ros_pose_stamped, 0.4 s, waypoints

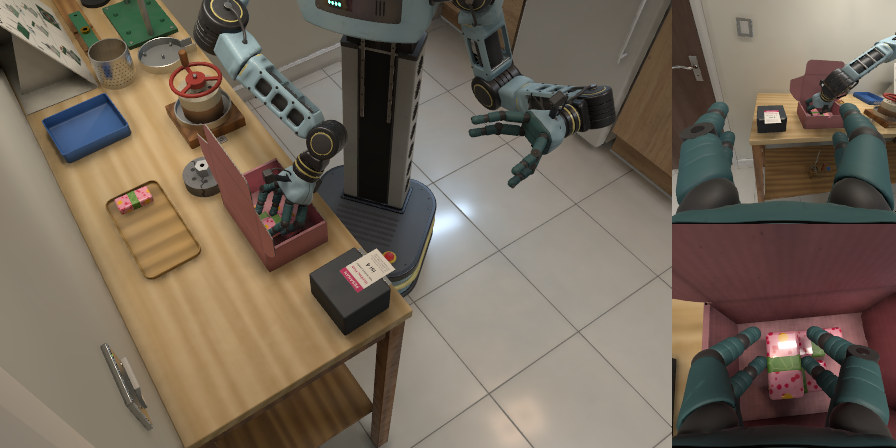R 550 -38 55, 45 -42 -79, -68 -74 0, 47, tips 19 -32 131, 19 31 131, -19 27 130, -19 -27 130. L 390 365 244, 70 -71 -7, -71 -70 6, 112, tips 19 66 131, 19 -66 131, -19 -66 131, -19 66 131. Base. Camera 1208 369 1070, -55 -22 -81, -34 94 -2
right_pose: {position: {x: 0.5502, y: -0.0380, z: 0.0554}, orientation: {x: 0.881, y: -0.343, z: 0.302, w: 0.119}}
right_gripper: {position: 0.0469}
right_thumb: {thumb_x: 0.0186, thumb_y: -0.0317, thumb_z: 0.1313}
right_index: {index_x: 0.0186, index_y: 0.0314, index_z: 0.1310}
right_middle: {middle_x: -0.0186, middle_y: 0.0272, middle_z: 0.1296}
right_ring: {ring_x: -0.0186, ring_y: -0.0275, ring_z: 0.1300}
left_pose: {position: {x: 0.3899, y: 0.3645, z: 0.2441}, orientation: {x: 0.682, y: -0.263, z: 0.621, w: 0.281}}
left_gripper: {position: 0.1117}
left_thumb: {thumb_x: 0.0186, thumb_y: 0.0661, thumb_z: 0.1310}
left_index: {index_x: 0.0186, index_y: -0.0662, index_z: 0.1310}
left_middle: {middle_x: -0.0186, middle_y: -0.0662, middle_z: 0.1310}
left_ring: {ring_x: -0.0186, ring_y: 0.0662, ring_z: 0.1310}
base: {forward: 0.0000, left: 0.0000, turn_left: 0.000}

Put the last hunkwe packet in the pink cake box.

right_pose: {position: {x: 0.5343, y: -0.0553, z: 0.1260}, orientation: {x: 0.881, y: -0.343, z: 0.302, w: 0.119}}
right_gripper: {position: 0.0471}
right_thumb: {thumb_x: 0.0186, thumb_y: -0.0311, thumb_z: 0.1313}
right_index: {index_x: 0.0186, index_y: 0.0313, index_z: 0.1310}
right_middle: {middle_x: -0.0186, middle_y: 0.0316, middle_z: 0.1309}
right_ring: {ring_x: -0.0186, ring_y: -0.0318, ring_z: 0.1310}
left_pose: {position: {x: 0.3897, y: 0.3644, z: 0.2442}, orientation: {x: 0.682, y: -0.264, z: 0.621, w: 0.281}}
base: {forward: 0.0001, left: 0.0000, turn_left: 0.000}
